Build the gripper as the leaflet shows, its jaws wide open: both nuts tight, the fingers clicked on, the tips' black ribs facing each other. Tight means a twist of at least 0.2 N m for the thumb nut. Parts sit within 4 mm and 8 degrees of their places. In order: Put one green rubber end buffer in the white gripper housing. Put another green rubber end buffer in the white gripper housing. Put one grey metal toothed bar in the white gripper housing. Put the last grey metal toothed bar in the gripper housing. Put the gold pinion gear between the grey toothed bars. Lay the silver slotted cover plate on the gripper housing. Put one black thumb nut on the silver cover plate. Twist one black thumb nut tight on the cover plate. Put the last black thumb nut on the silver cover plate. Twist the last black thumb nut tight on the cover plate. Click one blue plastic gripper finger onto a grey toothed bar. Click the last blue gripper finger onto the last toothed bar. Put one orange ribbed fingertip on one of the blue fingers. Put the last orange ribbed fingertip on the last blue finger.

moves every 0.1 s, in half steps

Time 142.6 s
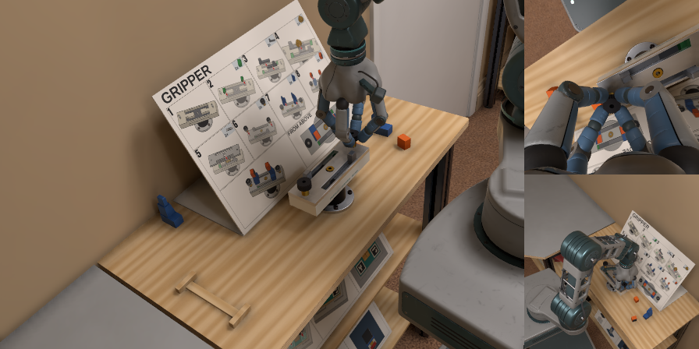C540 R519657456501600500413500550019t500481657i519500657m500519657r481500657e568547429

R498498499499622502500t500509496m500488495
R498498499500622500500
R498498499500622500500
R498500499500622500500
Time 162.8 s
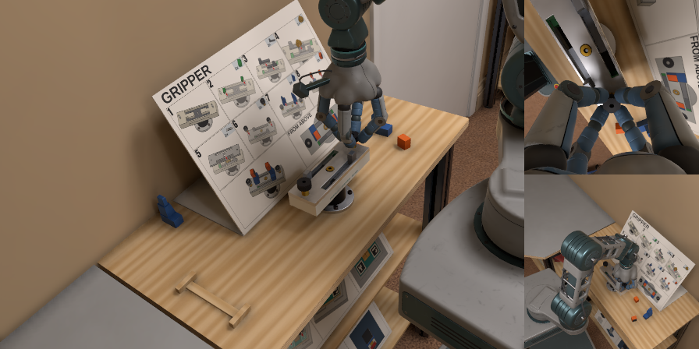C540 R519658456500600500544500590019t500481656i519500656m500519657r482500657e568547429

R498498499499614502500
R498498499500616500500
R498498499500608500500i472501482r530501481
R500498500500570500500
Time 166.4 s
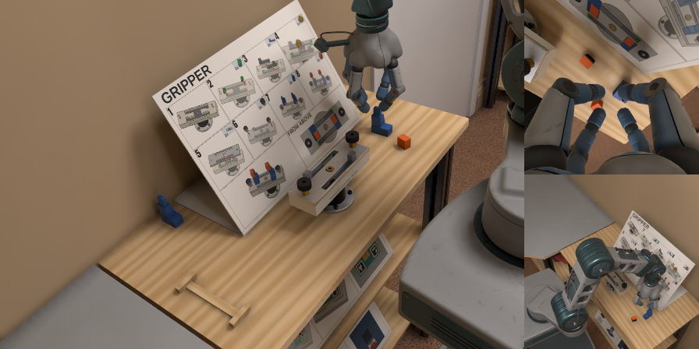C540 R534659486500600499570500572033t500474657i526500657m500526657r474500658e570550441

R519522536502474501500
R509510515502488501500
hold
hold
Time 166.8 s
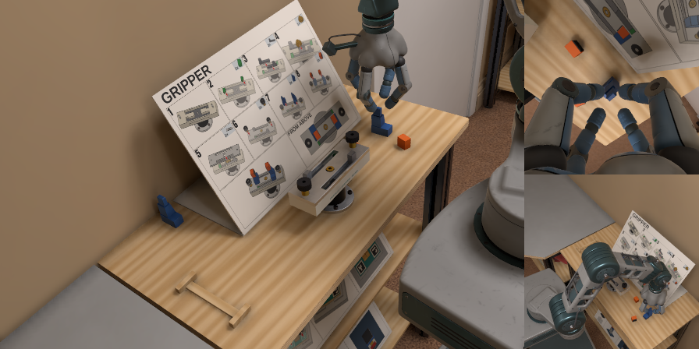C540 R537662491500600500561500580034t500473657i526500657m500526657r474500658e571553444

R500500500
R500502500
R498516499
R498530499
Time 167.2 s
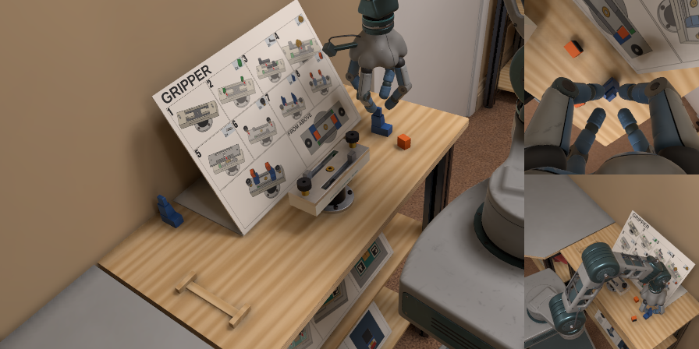C540 R537663491500600500561500579034t500473657i527500657m500526657r474500658e571553445

R500538500500502500500
R500536500
R501532498
R501528498
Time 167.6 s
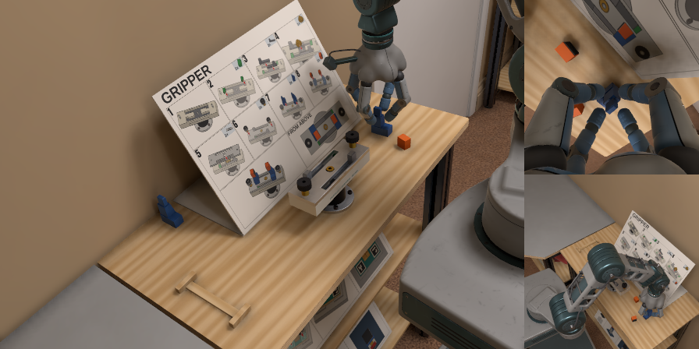C540 R537671491500600500562500579034t500473657i527500657m500526657r474500658e568556448

R500516500
R500506500
hold
Rt500505500i496500500m500496500r505500500
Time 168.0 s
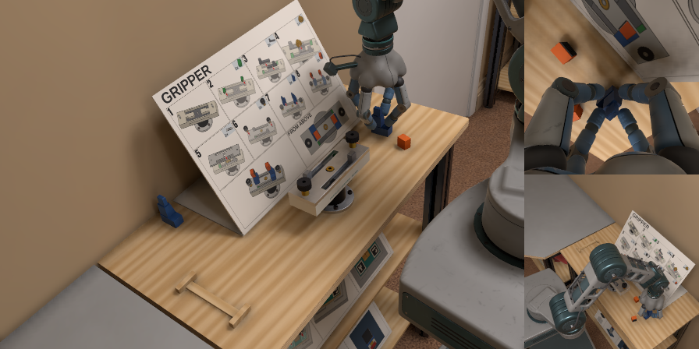C540 R537673491500600500562500579034t500473657i526500657m500526657r474500658e567557449

hold
Rt500505500i496500500r505500500
Rt500505500i496500500m500496500r505500500
Rt500505500i496500500m500496500r505500500
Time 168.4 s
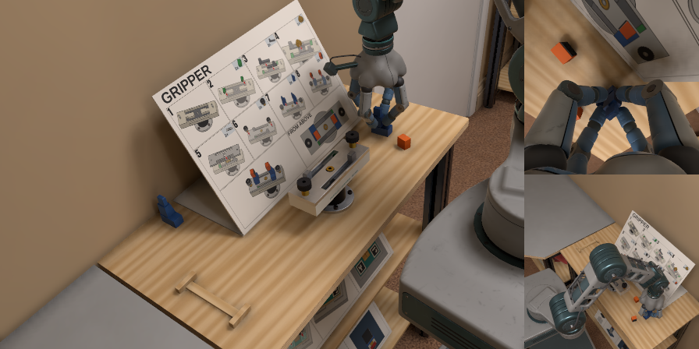C540 R537673491500600500562500579024t500479657i522500657m500522657r480500658e567557449

Rt500505500i496500500m500496500r505500500
Rt500505500i495500500m500496500r506500500
Rt500505500i501500500m500496500r500500499
Rt500505500m500496500r500500499
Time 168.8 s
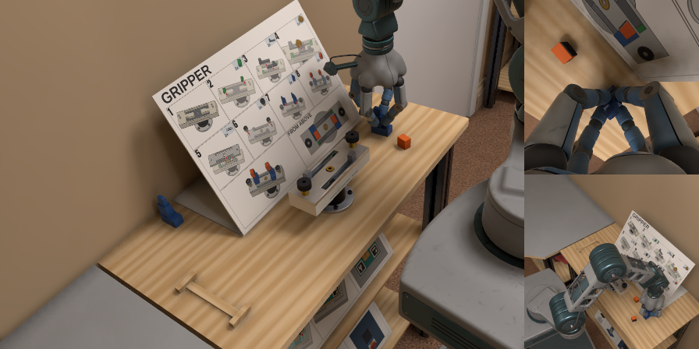C540 R537673491500600500562500579014t500485658i521500658m500518657r482500658e567557449

Rt500501499i497500499m500499500r504500498
Rt500507495i485500494m500489494r516500493
Rt500514491i475500487m500478487r526500486
Rt500519488i469500481m500471481r532500480
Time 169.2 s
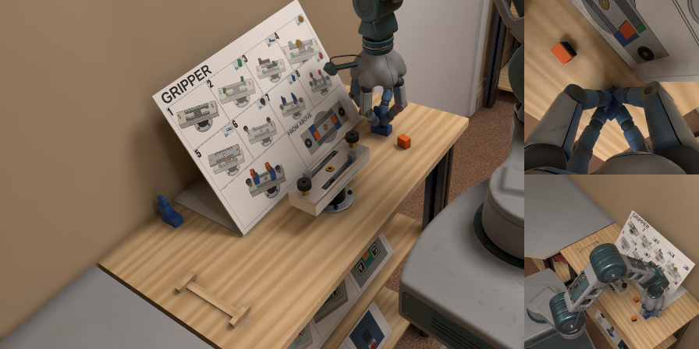C540 R537673491500600500562500579010t500487656i519500657m500516657r484500658e567557449

Rt500518489m500472482
hold
Rt500517490r530500481
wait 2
R496478493
R490454483
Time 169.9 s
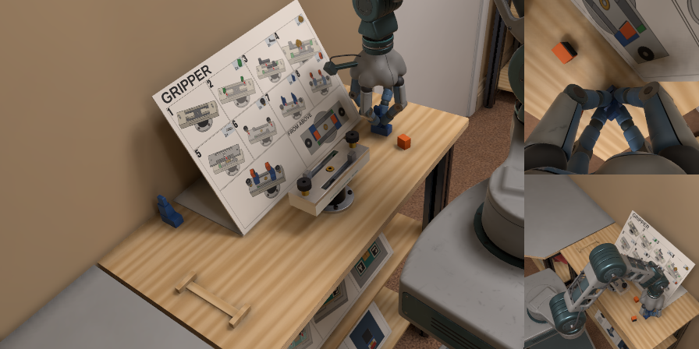C540 R537672490500600500562500579010t500487656i519500657m500516657r484500657e568556448

R479432463
R468420442
R457414427
R452416417498502499500
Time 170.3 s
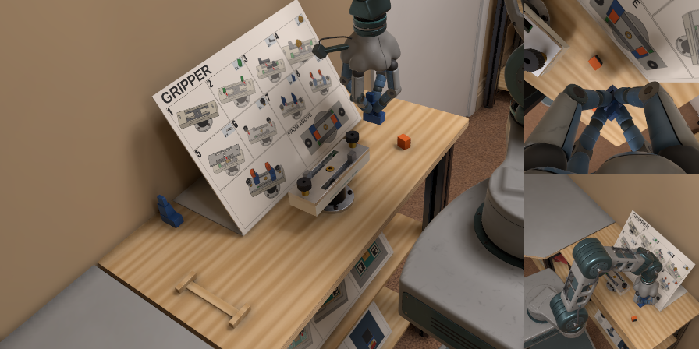C540 R530656479499600501562500579010t500487656i519500657m500516657r484500657e571549436

R448424408
R445438403
R447466401501500498500
R450494408503502497500
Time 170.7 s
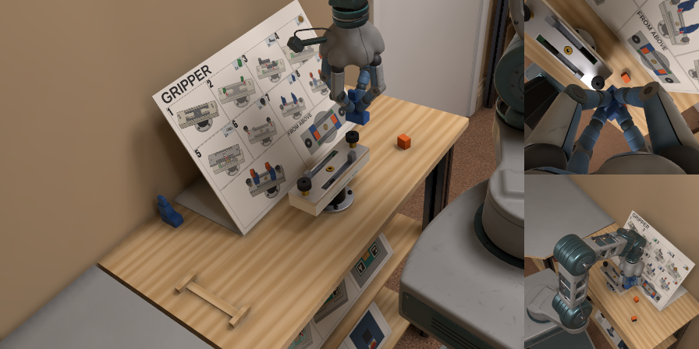C540 R520643460500600501562499578010t500487656i519500657m500516657r484500657e574545426

R461518428503502497500
R474532450502500499500
R488528474
R494516490
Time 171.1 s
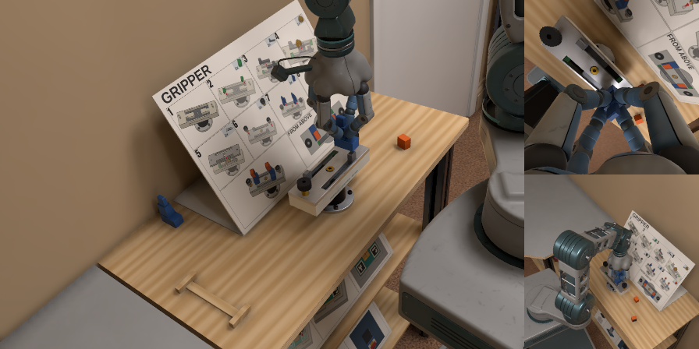C540 R514648449501600504563496578010t500487656i519500657m500516657r484500657e570545425

hold
hold
Rt500516491i470500481m499473482r530500482
Rm499473482
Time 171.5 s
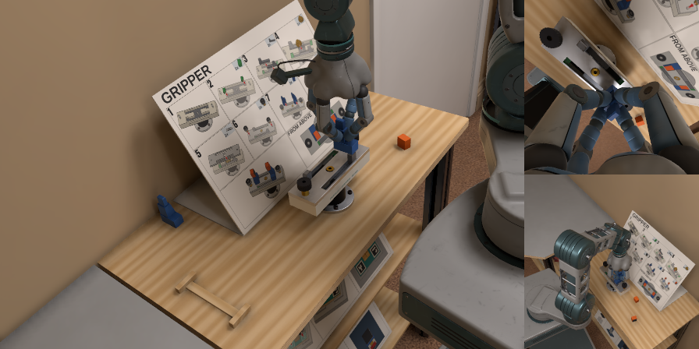C540 R513649448501600503563497578010t500487656i519500657m500516656r484500658e570545425

Rm499472482
R500502500m499473482
R500508500501500498500m499473482
R500512500m498473482
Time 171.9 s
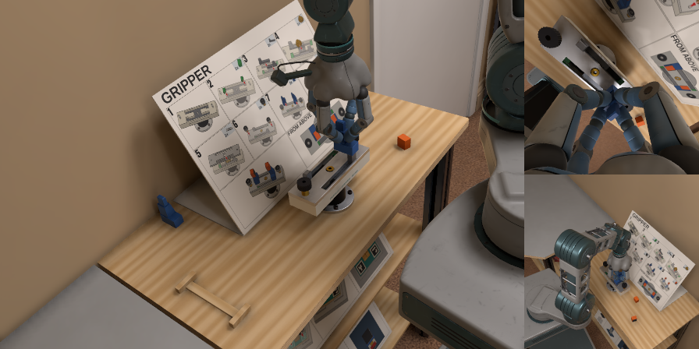C540 R513650448502600504563496578010t500487656i519500657m500516656r484500658e569545425

R499512502m498472482
R500508500m498472482
R500504500m498472482
Rm498472481
Rm498472481
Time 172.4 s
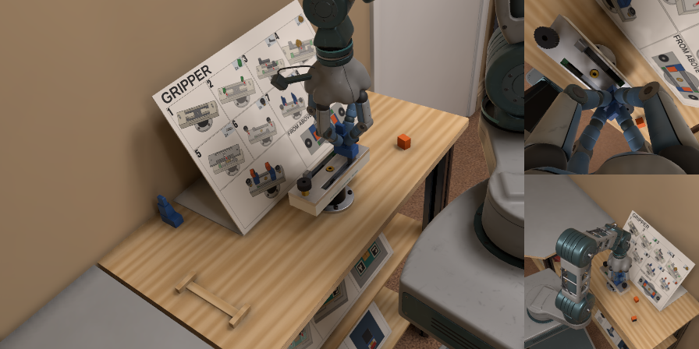C540 R513651449502600504563496578010t500487656i519500657m500516656r484500658e568545425

Ri469500480m498472481
R500502500m498472481
R500508500m498472481
R500514500m498472481
R500514500m498472481
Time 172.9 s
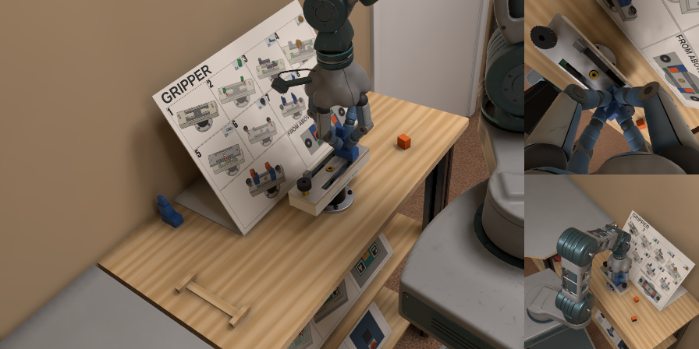C540 R513653449502600504563496578010t500487656i519500657m500516656r484500658e567545426

R500514500t499516491m498472481
R500514500t499516491m498472481
R502518501t499516491m498473481
Rm498473482
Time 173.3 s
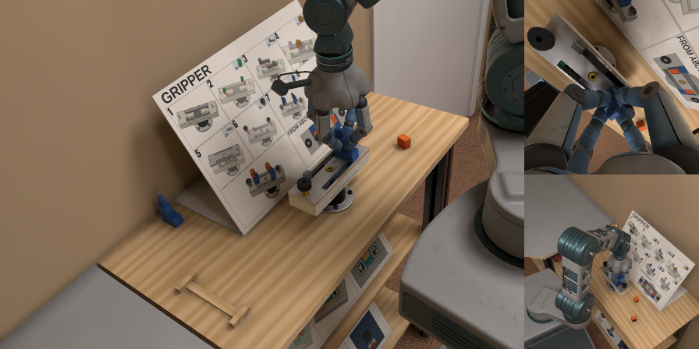C540 R513654449502600504563496578010t500487656i519500657m500516656r484500657e566545426

R502514499t500518489i470500481m500474483r530500480
R502508499
R502502499
R502496501
R502490501
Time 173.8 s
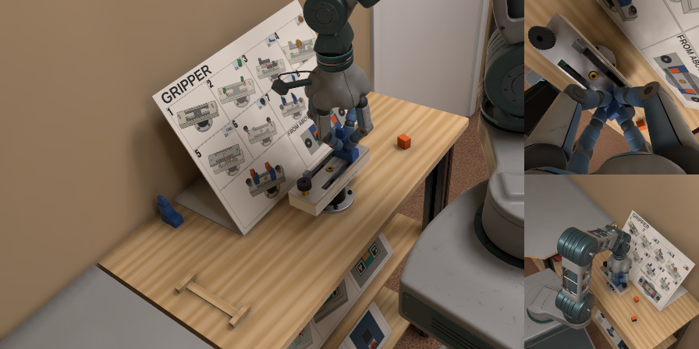C540 R513654449502600504563496578010t500487656i519500657m500516656r484500657e566545426

hold
R500492500
hold
hold
R500496500t500509495i484500492m500486492r516500491
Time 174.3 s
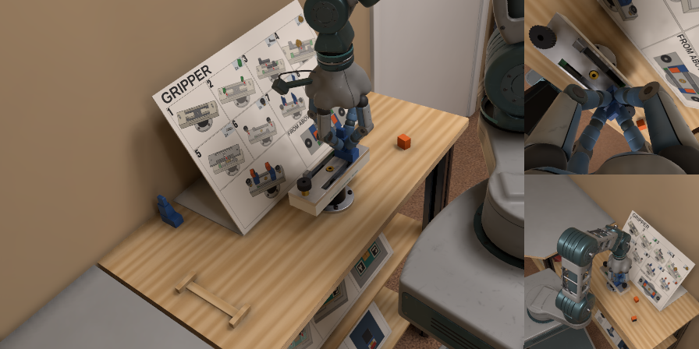C540 R513653448502600504563496578010t500487656i519500657m500516656r484500658e567545426

R500500500t500499500i501500500m500499500r501500500
Rt500498500i502500500m500502500r498500500
R500500500t500496500i504500500m500504500r496500500
Rt500492500i506500499m500507499r493500499
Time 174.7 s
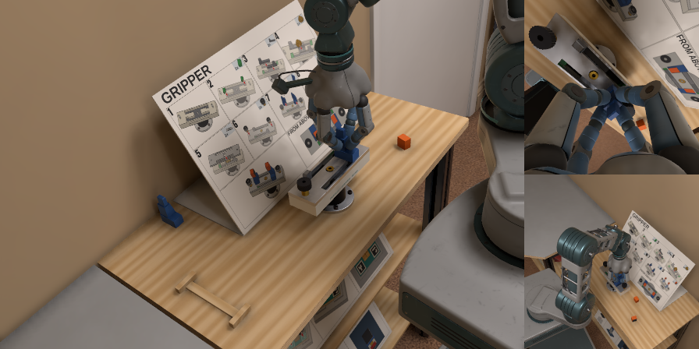C540 R513653449502600504563496578015t500484656i522500658m500519657r481500658e566545426

Rt500492500m500507500r493500499
Rt500494501i501500500m500504501r496500500
Rm500501501
hold
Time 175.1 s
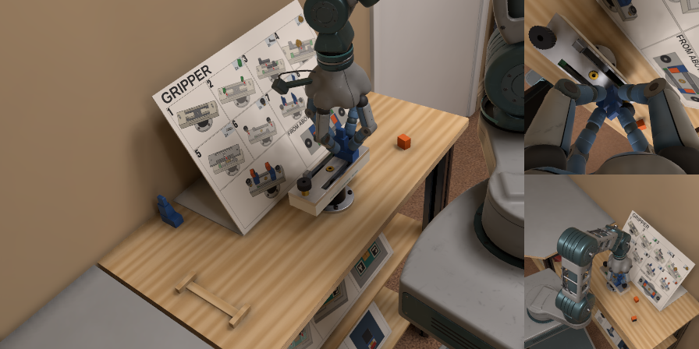C540 R513653449502600504563496578029t500476657i525500657m500524657r476500658e566545426

hold
hold
R500478500
R498456499
R493450496500498500500
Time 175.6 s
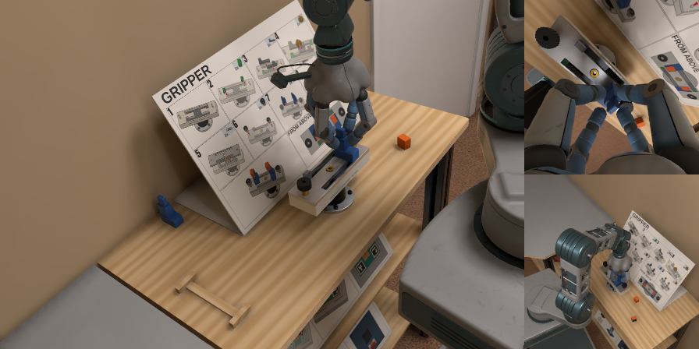C540 R513649448502600504563496578029t500476657i524500657m500524657r476500658e569545425

R486456490500494500500
R476468481498490499500
R467474475498486499500t500499500i501500500m500501500
R453478465496482501500
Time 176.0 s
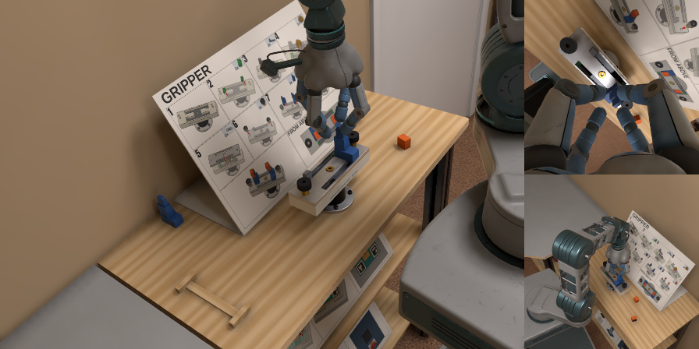C540 R509641445501600503557497582029t500476657i524500657m500524657r476500658e570544424

R437476455493478502500r499500500
R420478444496472501500
R403480435498468499500t500499500i501500500m500501500
R392486430500468500500e414516496
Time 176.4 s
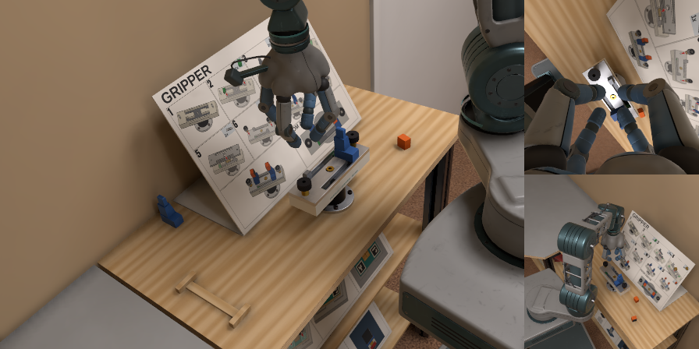C540 R493637434500600500540499592031t500475657i525500657m500525657r475500658e559545423

R390492432500468500500t500499500i501500500m500501500r499500500
R391500436499468502500
R383508442499468502500t500499500i501500500m500501500r499500500
R380520452499470502500
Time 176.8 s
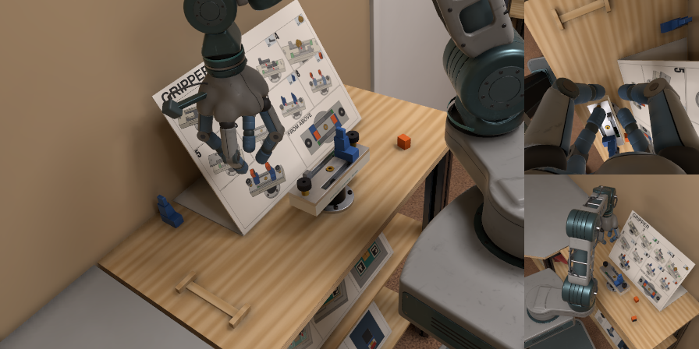C540 R469636420501600501518499598033t500474657i526500658m500526657r474500658e537550421

R382528463499472502500t500499500i501500500m500501500r499500500
R381542479505474503500t500499500i501500500m500501500
R385552499513476505500t500499500i501500500m500502500r498500500
R396562524525480507500t500499500i501500500
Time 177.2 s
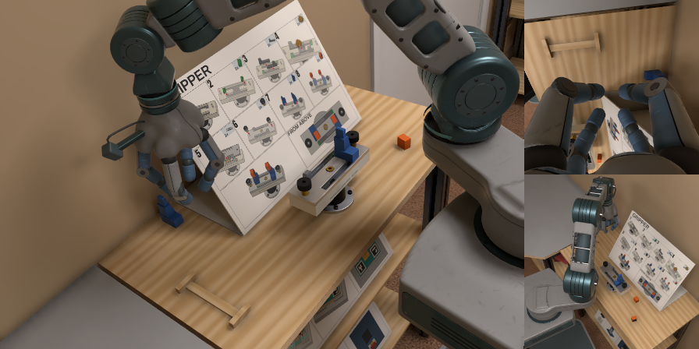C540 R444644416500600504499496600035t500473657i527500658m500527657r473500658e513559415

R411568549533484509500t500499500i501500500
R429568572535488509500i501500500
R450564586531492508500
R472550584523496508500
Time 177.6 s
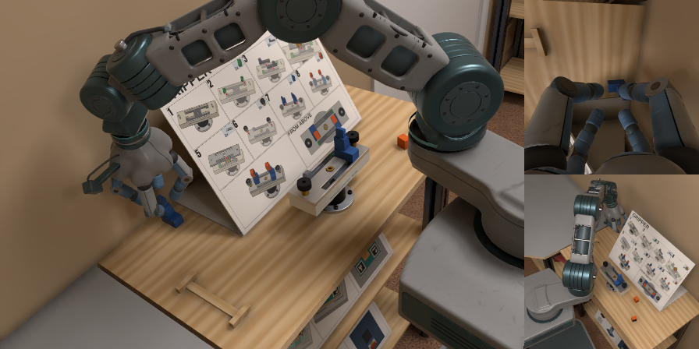C540 R428658429495597524490475596037t500472657i528500658m500528657r472500658e498569410

R487536565513498505500
R496518538
R500506516
hold
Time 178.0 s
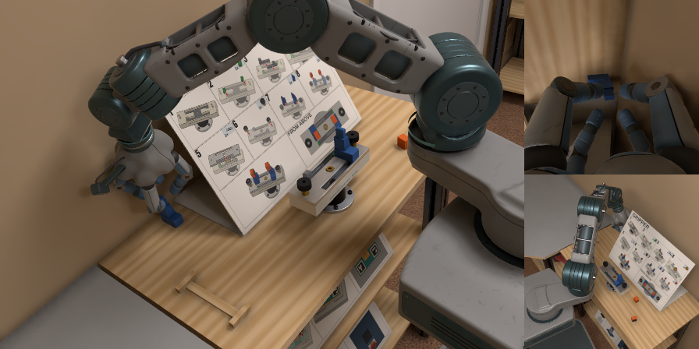C540 R426663438492595529489470595037t500472657i528500658m500528657r472500658e495572412

hold
R502514501
R500530500499502502500
R501538498
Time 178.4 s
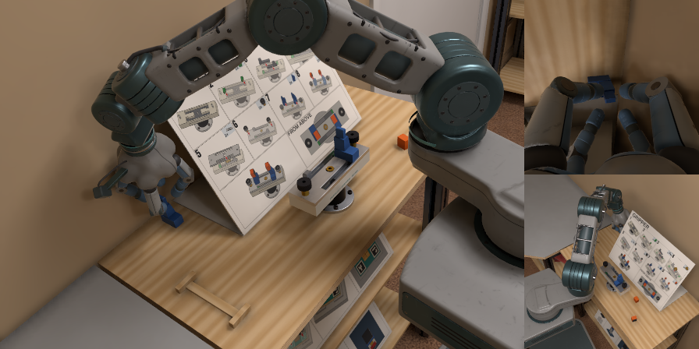C540 R426666438492595530490470595037t500472657i528500658m500528657r472500658e495573413

R501536498500502500500
R502530499500502500500
R500522500
R502512501
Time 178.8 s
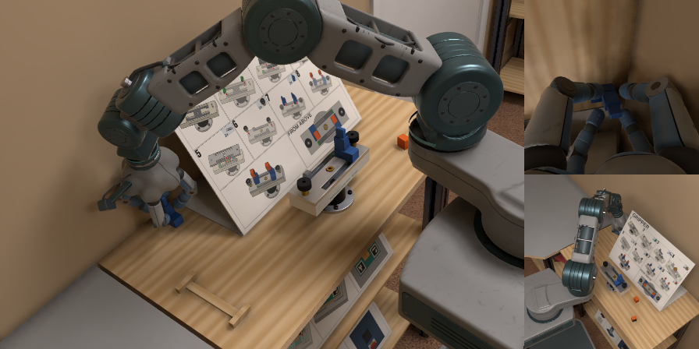C540 R426672437492595530491470595037t500472657i528500658m500528657r472500658e493576413

hold
R500500500
Rt500505500i495500500m500495500r506500500
hold
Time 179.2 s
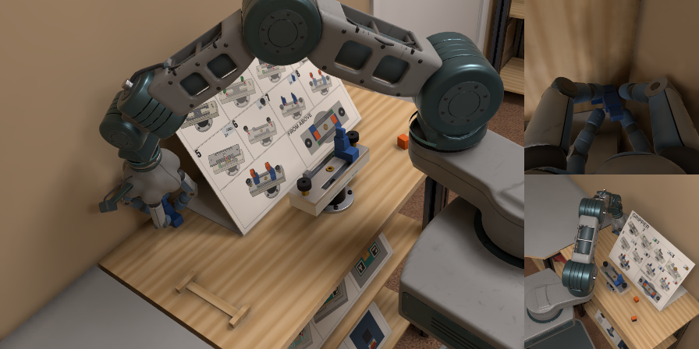C540 R427673437492595530491470595033t500474657i526500658m500526657r474500658e493576413

Rt500505500i495500500m500495500r506500500
Rt500505500i495500500m500495500r506500500
Rt500505500i495500500m500495500r506500500
Rt500505500i495500500m500495500r506500500
Rt500502499i496500498m500497498r505500498
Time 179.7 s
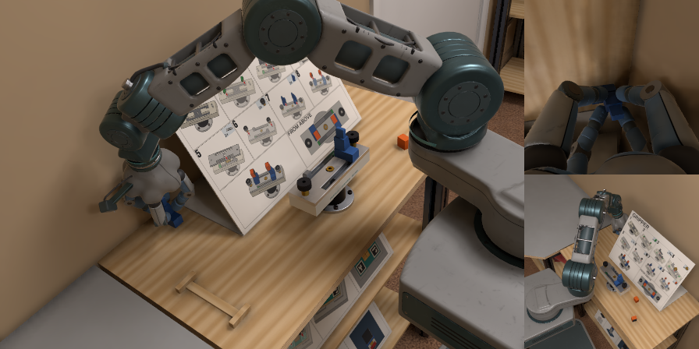C540 R427673437492595530491470595023t500480658i522500659m500522658r480500659e493576413

Rt500504497i491500495m500492496r509500495
Rt500507495i487500493m500488493r513500492
Rm500488494r513500493
Rt500507497
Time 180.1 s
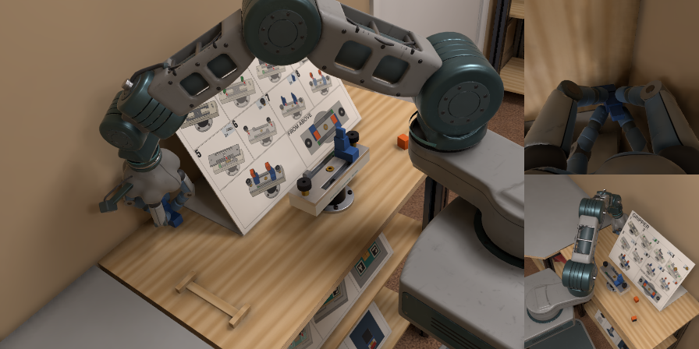C540 R427673437492595530491470595021t500480656i521500657m500520657r481500657e493576413

hold
hold
R500500485
R502500469
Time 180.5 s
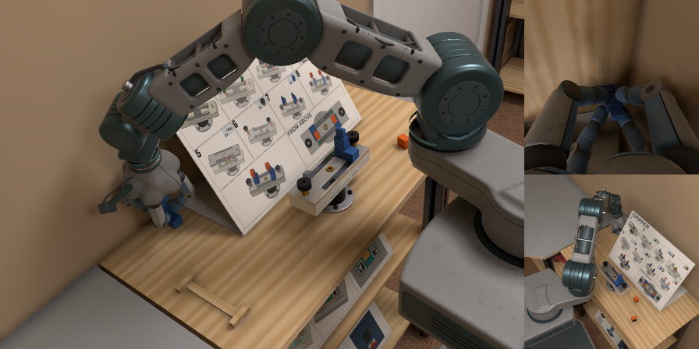C540 R427673436492595530491470595021t500480657i521500657m500520657r481500657e493576412

R501500457
R501498457
R500500459e501504480
R501500463t500505498i490500496m500492497r509500496
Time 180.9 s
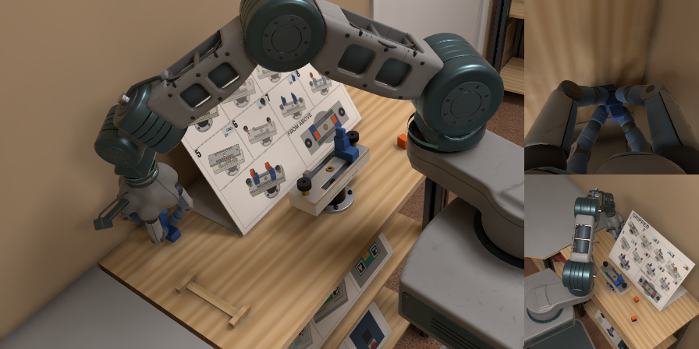C540 R427673428492595530491470595021t500480657i521500657m500520657r481500657e493576408

R504500478t500502500i497500499m500497499r503500499
Rt500499500i501500500m500501500r499500500
R500500500t500497500i503500500m500503500r497500500
Rt500495500i505500500m500505500r495500500
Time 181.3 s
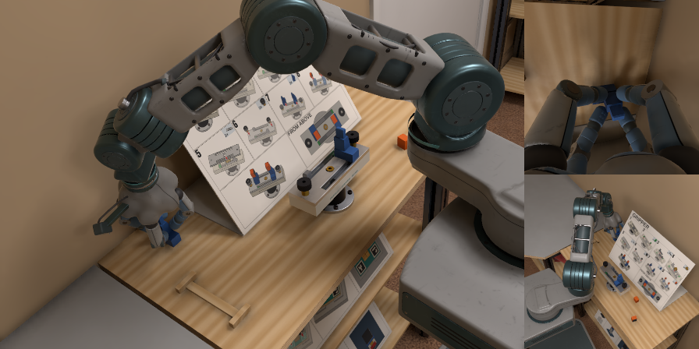C540 R427673425492595530491470595026t500478657i523500658m500523657r478500658e494576406

Rt500492500i507500500m500507500r492500500
Rt500495500i505500500m500505500
Rt500497500r496500500
hold
hold
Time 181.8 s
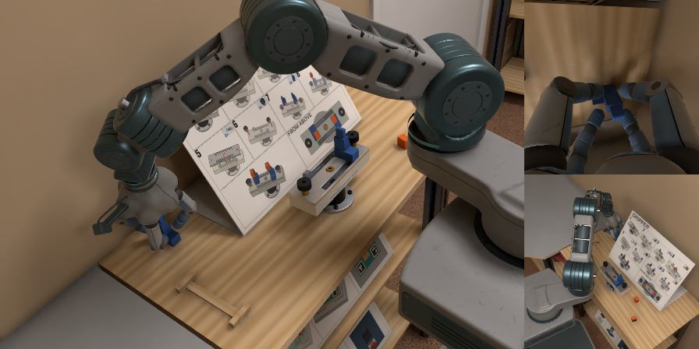C540 R427673425492595530491470595038t500472657i529500658m500528657r471500658e493576406

R500498500497488495500
R499498502494476490500i498500499m500499500r502500499
R499498504490470489500i499500499r501500499
R499498504488470489500i499500500
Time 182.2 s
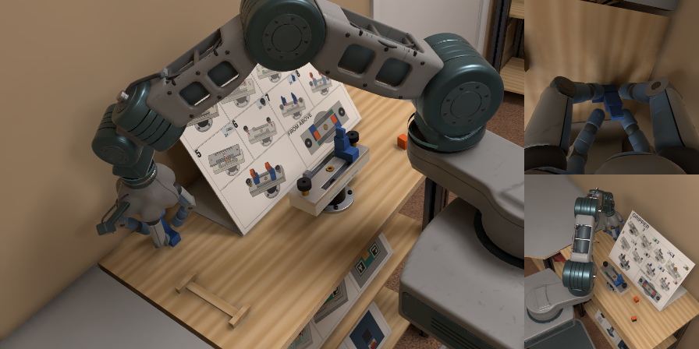C540 R427673425493597525477474594037t500472657i528500657m500528657r472500657e493575408

R499498504488468489500
R499498502490468491500
R499498502490468491500t500503499i495500498m500495498r505500498
R499498504489468493500t500499500i499500500m500500501r499500500
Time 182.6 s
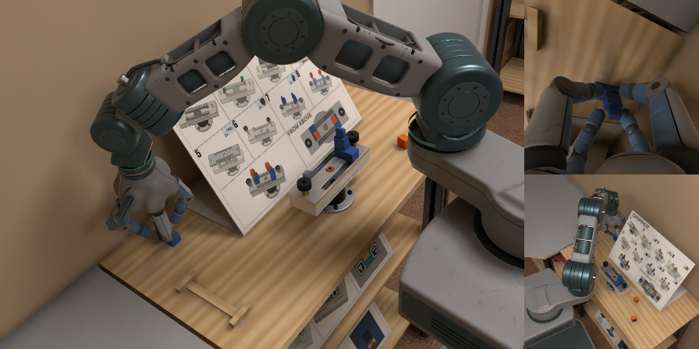C540 R427672425495599517454483587036t500472657i527500657m500527657r473500657e493575412

R499498502487468493500t500502499i495500498m500496498r503500499
R499498504487468493500t500498501i502500501m500502501r497500502
R499498502487468493500t500502500i497500499m500496499r503500500
R499500502489468495500t500505498i493500497m500493497r507500497
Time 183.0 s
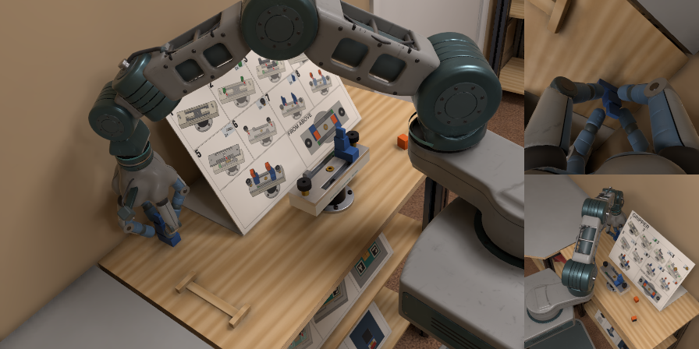C540 R427672425498600507434493575034t500472657i525500657m500525657r474500657e493576417

R498498501489470495500t500508497i489500495m500489495r511500495
R499498504488474497500t500499501i504500501m500504501r497500501
R499500502492484498500m500507503
R501500502498494499500
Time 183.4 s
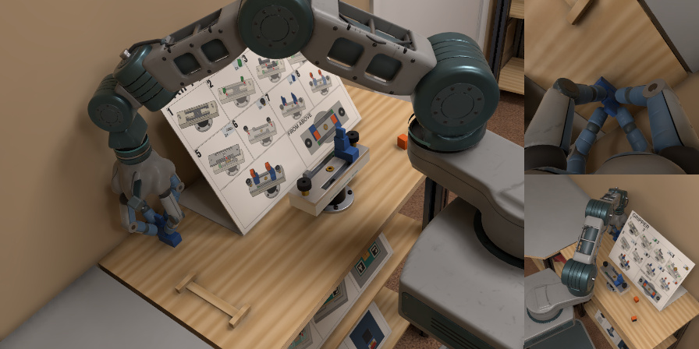C540 R426672426500600500421500562029t500475657i523500656m500523656r477500656e492577420

Ri504500502
hold
R500500500
R501502498500498500500
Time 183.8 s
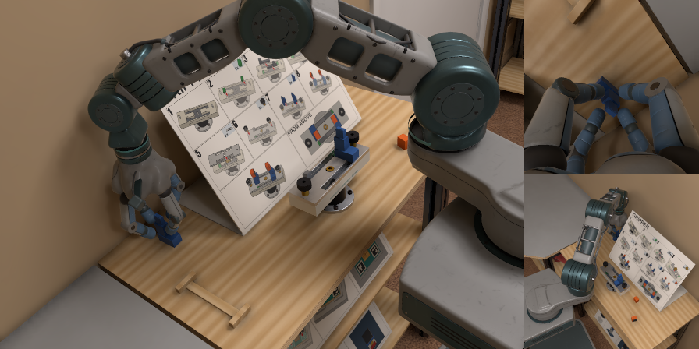C540 R426672426500600500421500561034t500474657i527500657m500526657r473500657e492577420

R502506499500496500500
R502506499t500505500i495500500m500496500r504500500
hold
Rt500505500i495500500m500495500r504500500
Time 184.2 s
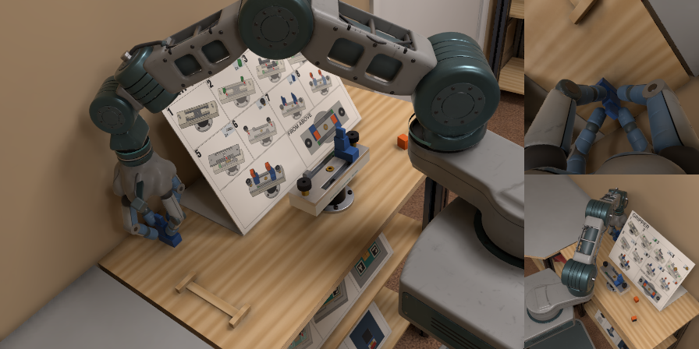C540 R427673425500600500420500560027t500478657i523500658m500523657r476500657e492578420

Rt500505500i495500500m500495500r504500500
Rt500505500i495500500m500496500r504500500
Rt500505500i495500500m500495500r504500500
Rt500501500i495500500m500500501r504500500
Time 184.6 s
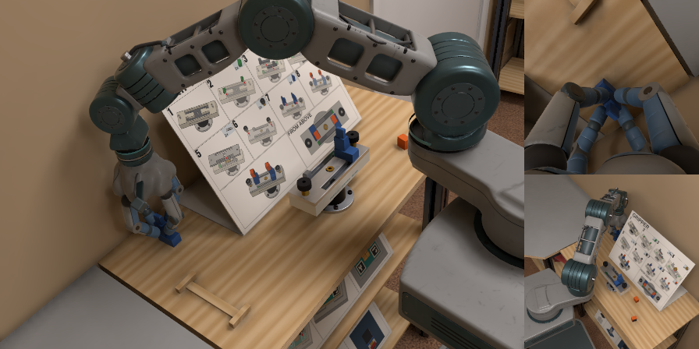C540 R427673425500600500420500560019t500482658i518500658m500520658r481500657e492578420

Rt500499500i495500500m500500499r504500501
Ri495500500m500500499r504500500
Ri500500499r505500500
Rt500505498i494500497m500493497r506500497
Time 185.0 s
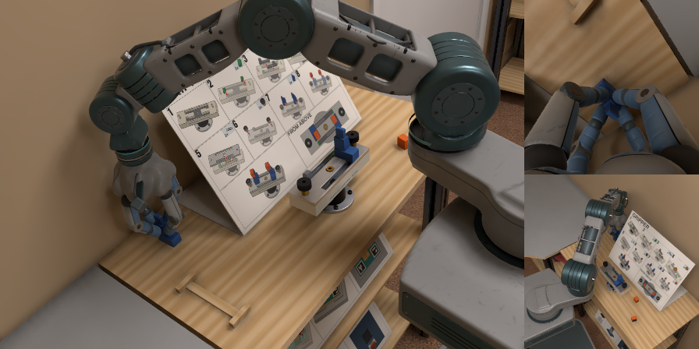C540 R427673425500600500420500560021t500481658i516500658m500521658r484500658e492578420

Rt500513494i483500490m500482492r517500491
Rt500515492i477500487m500477488r521500487
Rm500479489
hold
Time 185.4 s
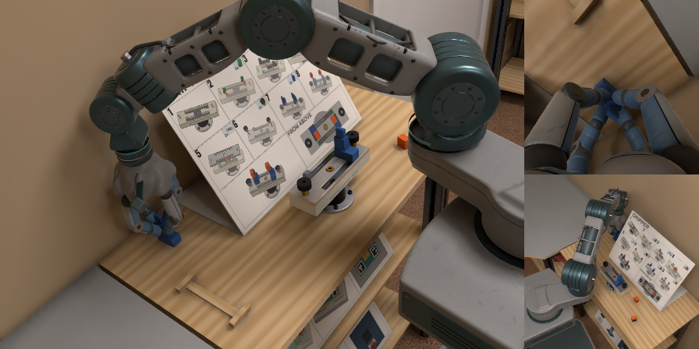C540 R427673425500600500420500560016t500483657i514500657m500518657r485500657e492578420

hold
R505484497500490500500
R512468493500476500500
R524458486500454500500
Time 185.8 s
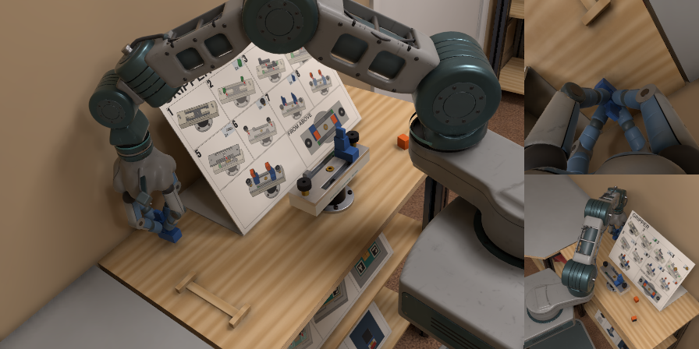C540 R428669424499600500413499550016t500483657i514500657m500519657r485500657e494575419

R536456481500434500500t500515492i476500485m500476486r522500486e542470499
R547452477500420500500t500517491i474500483m500474484r525500484
R553452479501414498500t500518490i471500481m500471482r527500482
R557452480499412498500
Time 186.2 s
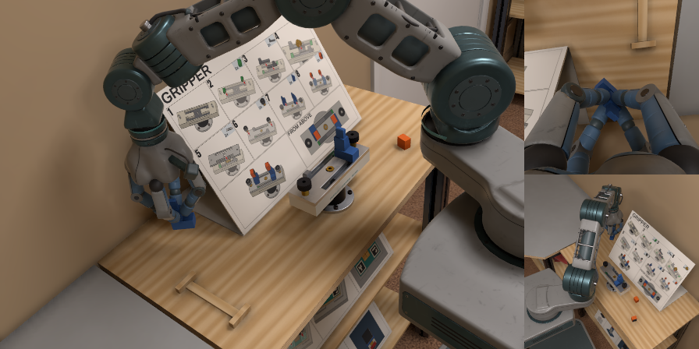C540 R438659420499600500400499494016t500483657i514500657m500518657r485500657e504568419

R560454483499412498500
R565454490500412500500
R568456493500412500500
R571460496501412498500
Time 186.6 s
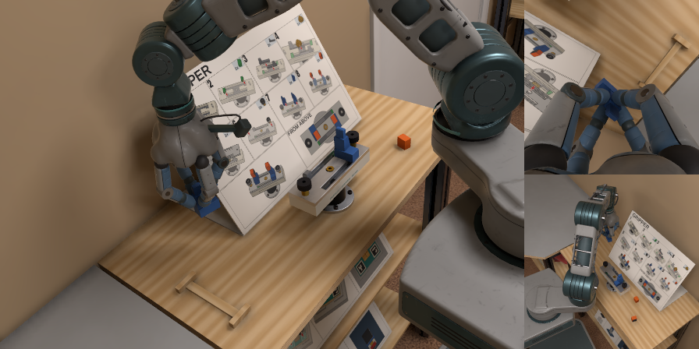C540 R452650417499600500424499435016t500483657i514500657m500518657r485500657e518559419

R576462501501412498500
R579464506501410498500
R584466512501410498500
R587472517501412498500
